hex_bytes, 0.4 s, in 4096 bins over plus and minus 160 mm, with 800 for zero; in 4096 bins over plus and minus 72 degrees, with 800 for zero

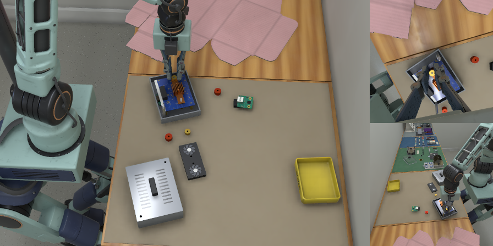R -41 1116 939, 0 100 0, 100 0 -8, 14. Base. Camera 1176, -1 82 57, 100 1 0

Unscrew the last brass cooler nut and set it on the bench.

7DA7AF7FF801804275FFF800800800
